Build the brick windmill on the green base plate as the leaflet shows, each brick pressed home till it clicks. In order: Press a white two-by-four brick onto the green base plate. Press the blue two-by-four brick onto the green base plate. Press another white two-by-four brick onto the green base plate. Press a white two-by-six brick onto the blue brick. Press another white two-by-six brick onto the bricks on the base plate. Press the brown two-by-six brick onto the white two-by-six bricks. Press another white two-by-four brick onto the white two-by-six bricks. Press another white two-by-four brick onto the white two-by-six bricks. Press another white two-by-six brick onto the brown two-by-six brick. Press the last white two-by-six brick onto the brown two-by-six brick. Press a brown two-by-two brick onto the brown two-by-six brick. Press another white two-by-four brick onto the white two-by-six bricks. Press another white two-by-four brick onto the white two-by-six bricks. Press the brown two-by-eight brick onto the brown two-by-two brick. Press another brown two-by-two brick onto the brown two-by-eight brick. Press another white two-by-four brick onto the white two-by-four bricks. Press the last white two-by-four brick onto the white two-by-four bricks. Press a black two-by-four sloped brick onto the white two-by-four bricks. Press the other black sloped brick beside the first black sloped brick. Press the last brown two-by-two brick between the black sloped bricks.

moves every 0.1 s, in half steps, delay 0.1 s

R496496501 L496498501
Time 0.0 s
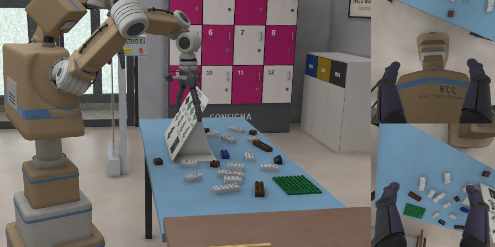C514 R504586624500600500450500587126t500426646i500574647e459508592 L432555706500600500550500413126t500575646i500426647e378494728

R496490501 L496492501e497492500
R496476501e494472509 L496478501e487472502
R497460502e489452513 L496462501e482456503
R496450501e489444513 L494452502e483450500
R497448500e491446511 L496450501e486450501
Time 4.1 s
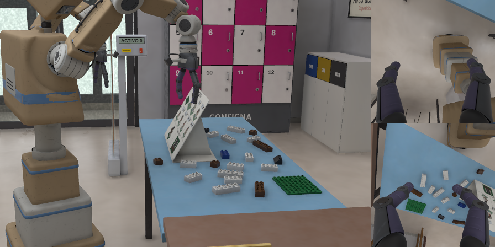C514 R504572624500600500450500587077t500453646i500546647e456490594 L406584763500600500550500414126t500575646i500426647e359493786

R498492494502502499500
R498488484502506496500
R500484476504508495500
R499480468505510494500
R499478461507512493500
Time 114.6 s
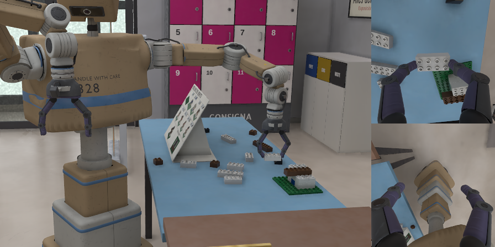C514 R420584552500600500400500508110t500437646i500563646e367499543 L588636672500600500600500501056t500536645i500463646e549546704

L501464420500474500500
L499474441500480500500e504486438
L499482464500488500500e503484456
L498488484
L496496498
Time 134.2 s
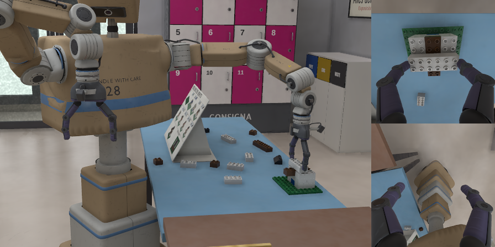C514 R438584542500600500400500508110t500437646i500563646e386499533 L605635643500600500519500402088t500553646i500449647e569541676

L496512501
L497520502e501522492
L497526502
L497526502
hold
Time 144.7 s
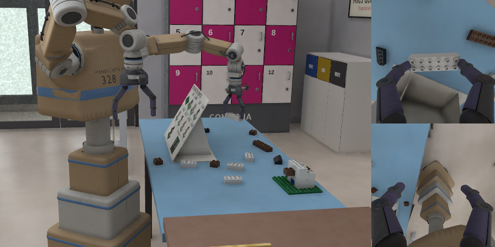C514 R461584604500600500407500463110t500437646i500563646e417500570 L566625784500600500560500420088t500555646i500450646e517538784

B537476459
B540474455
B542473452
B543472451
B543471451
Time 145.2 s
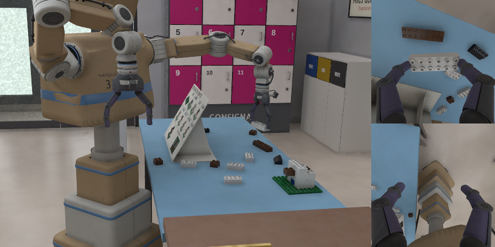C514 R458584576500600500402500479110t500437646i500563646e409499550 L592625735500600500546500411088t500555646i500450646e544538743

B543471451
B542473453
B541474454
B536476458
B533478462
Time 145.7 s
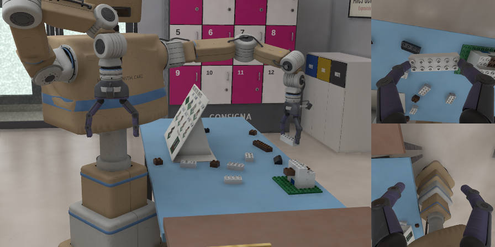C514 R452584549500600500400500495110t500437646i500563646e400499533 L609625685500600500531500405088t500555646i500450646e561538705

B528482468
B524485473
B518489480
B512493487
B505496494
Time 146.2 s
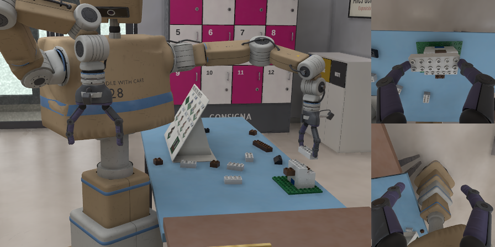C514 R443584530500600500400500507110t500437646i500563646e390499521 L616625647500600500520500402088t500555646i500450646e571538672

hold
hold
hold
hold
hold
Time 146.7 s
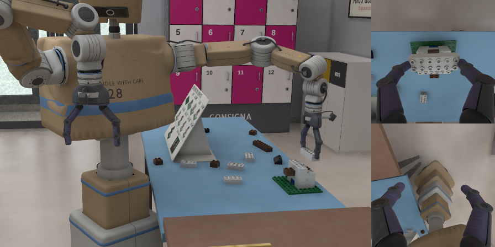C514 R443584530500600500400500507110t500437646i500563646e390499520 L616625645500600500519500402088t500555646i500450646e571538671

hold
hold
L491500501
L487506502499500498500
L486514501
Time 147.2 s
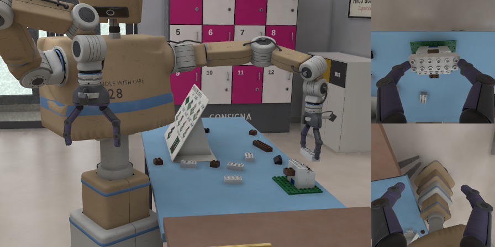C514 R443584530500600500400500507110t500437646i500563646e390499520 L615625645500600500519500402088t500555646i500450646e571538671

L487518502
L491524501
L494526499
L494522499
L493512500
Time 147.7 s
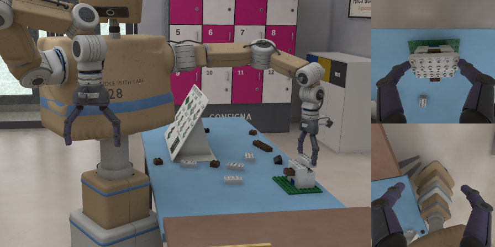C514 R443584530500600500400500507110t500437646i500563646e390499520 L614631645500600500519500402088t500555646i500450646e571541673

L494504502
hold
L497496500
L497496500
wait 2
L496498501
L494500499499500498500
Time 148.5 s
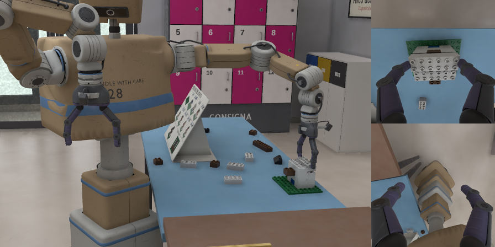C514 R443584530500600500400500507110t500437646i500563646e390499520 L613634645500600500519499402088t500555646i500450646e571542674

L494502499
L496502501
L496504501
L497506500
L497512500
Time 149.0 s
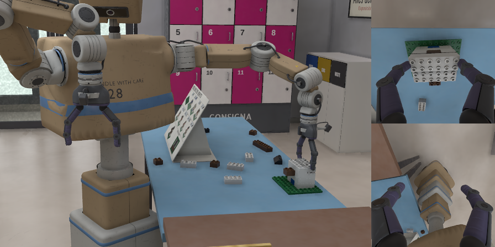C514 R443584530500600500400500507110t500437646i500563646e390499520 L613635645501600499519499402088t500555646i500450646e571542674

L497520502
L497524502
L497526502
L497526502
L497518502
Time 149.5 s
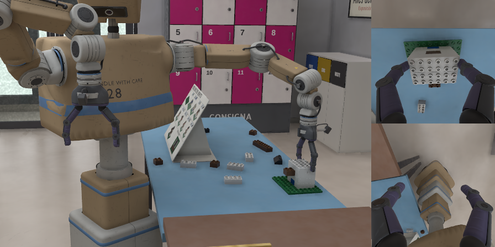C514 R442584529500600500400500507110t500437646i500563646e391499520 L613637645501600499519499402088t500554646i500449646e572544673

L497506502
L497498502
L497498502
L497498502
hold
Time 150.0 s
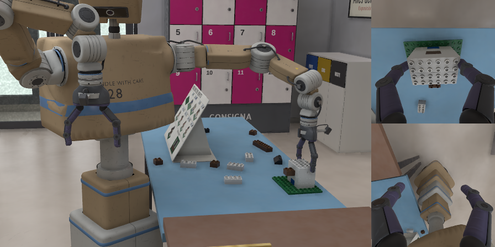C514 R443584530500600500400500507110t500437646i500563646e390499520 L613637645501600499519499402088t500554646i500449646e572543673

hold
L497496502t500470498i500545492
L497492502t500490500i500516500
L497490502t500501500i500499500
L496486501t500503500i500497500
L497486500t500504500i500495500
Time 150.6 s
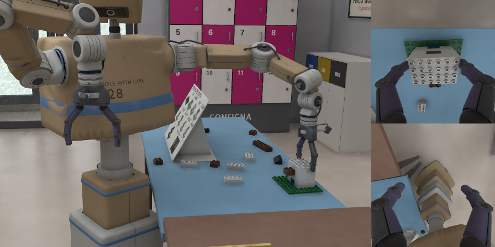C514 R443584530500600500400500507110t500437646i500563646e390499520 L613636645501600499519499402093t500557646i500447646e571543674

L497486500t500510499i500488500
L497490500501500502500t500508500i500490500
L497490502t500503500i500495500
L497474507501494502500
L497454517500484500500
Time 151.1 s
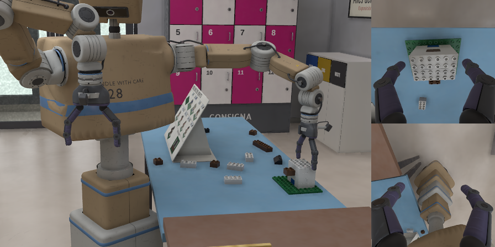C514 R443584530500600500400500507110t500437646i500563646e390499520 L613634645500600500520500402111t500565646i500437646e571542673

L497456534500470500500
L496472550500460500500
L500496557500454500500
L501516559502452499500t500499500
L498530556502450499500
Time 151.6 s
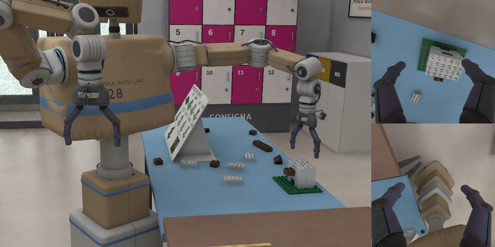C514 R443584530500600500400500507110t500437646i500563646e390499520 L613628657500600499551499414109t500564646i500437646e570540682

L496536550500452500500
L499536546500454500500
L500532537500460500500
L499524526500470500500
L497514517500482500500
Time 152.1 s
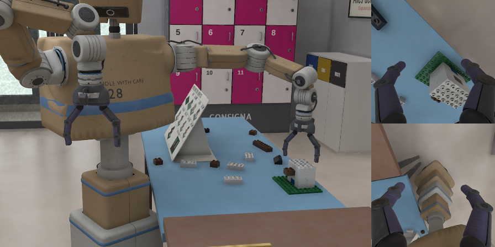C514 R443584530500600500400500507110t500437646i500563646e390499520 L614638669500600500582500442109t500563646i500437646e569545688

hold
L497498502
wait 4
L496496498
hold
hold
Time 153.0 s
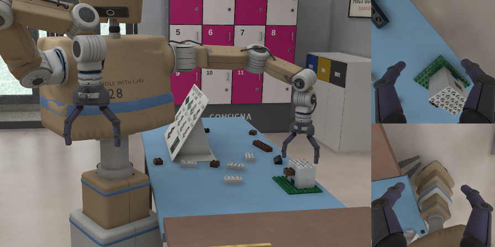C514 R443584530500600500400500507110t500437646i500563646e390499520 L614639670500600500585500447109t500563646i500437646e568546689

hold
B499501500
B495503500
B489506500
B482510500
B476513500
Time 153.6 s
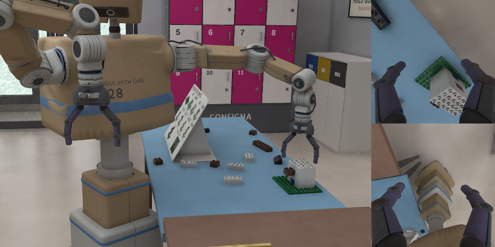C514 R442584533500600500400500507110t500437646i500563646e389499525 L613639673500600500585500447109t500563646i500437646e567546694

B471516499
B465519499
B461522500
B456525500
B452527499
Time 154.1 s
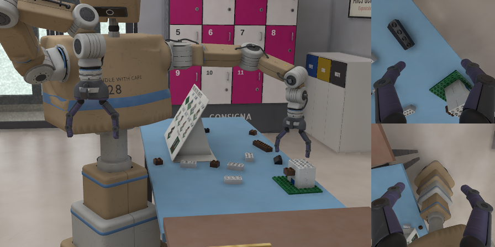C514 R438584554500600500400500507110t500437646i500563646e385499547 L610639694500600500584500446109t500563646i500437646e564546716

B448529499
B446530500
B442532500
B442532499
B439534499
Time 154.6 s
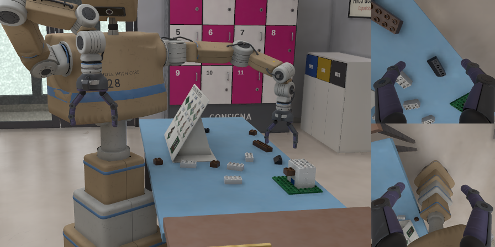C514 R432584587500600500400500508110t500437646i500563646e379499581 L604639727500600500584500446109t500563646i500437646e558546749

B439534500
B439534500
B440534499
B442533499
B442532500
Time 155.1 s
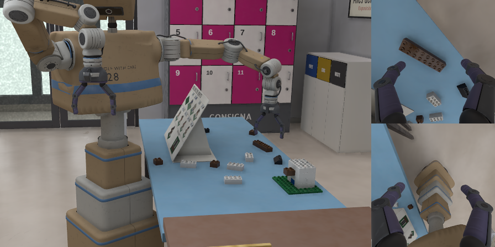C514 R426584624500600500400500508110t500437646i500563646e373499618 L598639763500600500584500446109t500563646i500437646e552546785

B444531500
B447530499
B450528499
B455525500
B460522500
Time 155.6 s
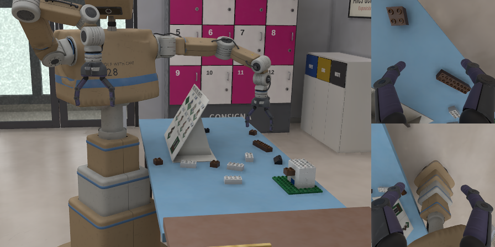C514 R420584657500600500400500508110t500437646i500563646e367499650 L592640796500600500584500446109t500563646i500437646e546546817

B466519500
B470517500
B476514499
B482510499
B487507500
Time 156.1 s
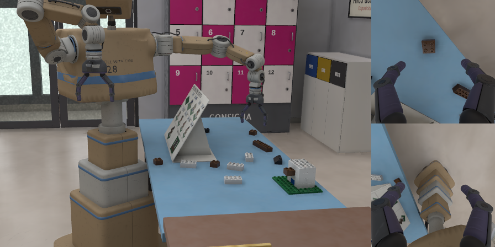C514 R417584674500600500400500508110t500437646i500563646e364499665 L589639813500600500584500446109t500563646i500437646e544546832

B493504500
hold
hold
hold
hold
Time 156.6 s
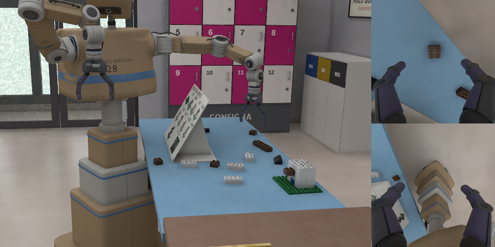C514 R416584678500600500400500508110t500437646i500563646e364499669 L589639817500600500584500446109t500563646i500437646e543546836

hold
hold
hold
L501522502t500494500i500507500
L506546505500498500500t500488500i500513500
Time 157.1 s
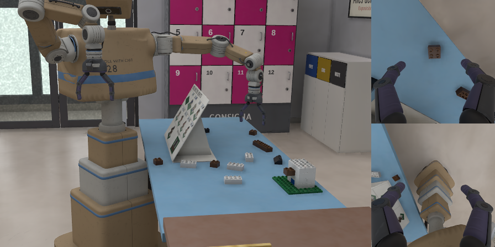C514 R416584678500600500400500508110t500437646i500563646e364499669 L589639817500600500584500446109t500563646i500437646e543546836

L505550504i500513500
L501542502t500492500i500513500
L497526500i500513500
L497512500t500496500i500513500
Lt500494500i500512500
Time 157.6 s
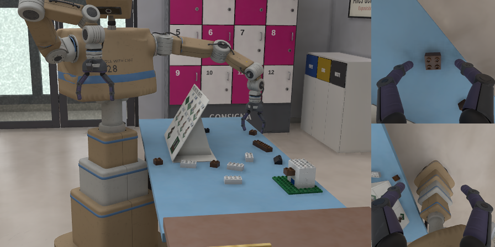C514 R416584678500600500400500508110t500437646i500563646e363499669 L590651817499600500584501446078t500550646i500455646e544552830

Lt500492500i500510500
L496496501t500491500i500505500
Lt500490500i500504500
Lt500499500i500501500
Lt500492499i500515497
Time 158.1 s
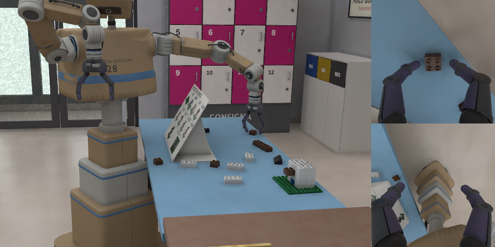C514 R416584678500600500400500508110t500437646i500563646e363499669 L590652817500600500584500446052t500537646i500468646e544553830

Lt500496500i500501500
hold
L497496502t500498501
hold
hold
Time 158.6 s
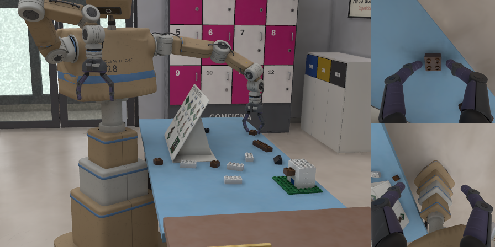C514 R416584678500600500400500508110t500437646i500563646e364499669 L590652818500600500584500446045t500532646i500470646e544553830

Lt500499500
hold
Lt500495500i500505500
Lt500495500
Lt500495500
Lt500495500i500504500
Lt500495500i500504500
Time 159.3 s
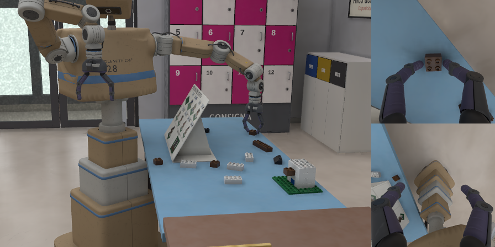C514 R416584678500600500400500508110t500437646i500563646e364499669 L590652818500600500584500446036t500527646i500474646e544553830

Lt500495500i500504500
Lt500495500i500504500
Lt500494498i500509498
Lt500482492i500527489
Lt500471485i500542476
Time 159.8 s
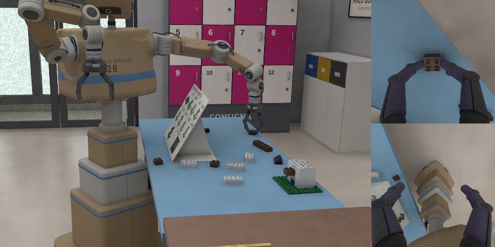C514 R416584678500600500400500508110t500437646i500563646e364499669 L590652818500600500584500446026t500520646i500477646e544553830

L497488500t500469483i500546472
L496474498t500469483i500546472
L493454490500504500500
L488438477500512500500
L481436457500522500500
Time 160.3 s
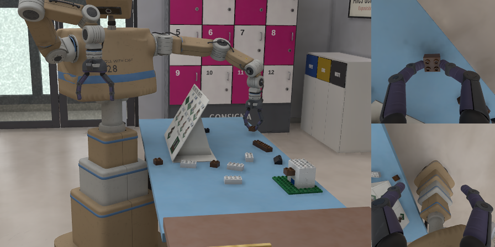C514 R416584678500600500400500508110t500437646i500563646e363499669 L590646816500600500583500445024t500519645i500478646e544550832

L474442437500534500500
L469452424500542500500
L467460420501546502500
L467464418501550502500
L468464419500550500500
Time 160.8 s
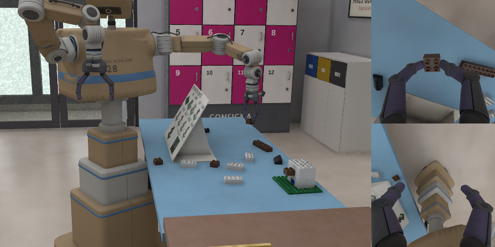C514 R416584678500600500400500508110t500437646i500563646e364499669 L582632795500600500554500416024t500519645i500478646e545542829

L470464421500548500500
L470468428500544500500e505476452
L476474443498534501500e501472454
L483480463498524501500
L489488478500514500500
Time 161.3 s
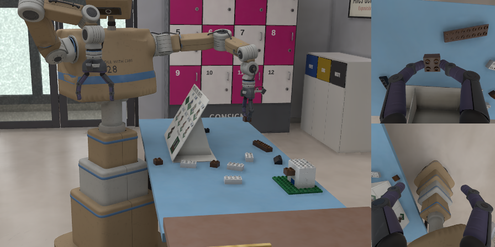C514 R416584678500600500400500508110t500437646i500563646e363500669 L576625779500600500523500403024t500519645i500478646e546537820

hold
hold
hold
B501500500
B504498500
B507495500
